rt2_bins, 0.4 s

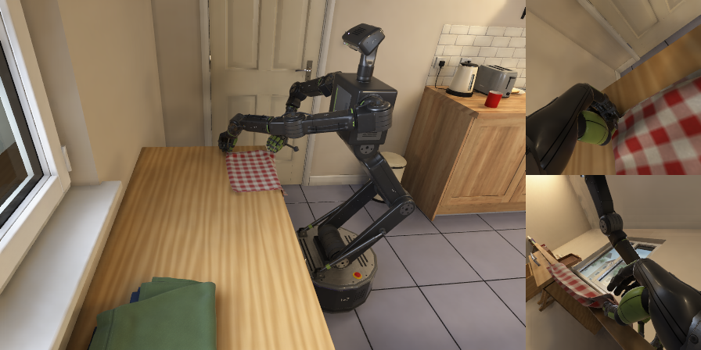R 351 -168 812, 56 75 -34, -7 45 89, 19, tips 15 31 124, 21 64 125, 4 65 125, -13 64 121, -28 65 109. L 572 -186 814, 14 4 -99, -19 98 1, 0, tips 17 -52 116, 20 -59 123, 4 -59 122, -13 -63 122, -28 -65 110. Base. Camera 690 1321 1574, -17 -85 -51, -99 16 5

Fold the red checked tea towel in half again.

0 128 128 128 128 128 128 252 128 133 127 128 125 127 128 126 128 128 125 128 128 124 128 127 131 128 128 128 128 255 127 133 132 128 127 130 128 129 128 128 131 128 128 131 128 128 128 128
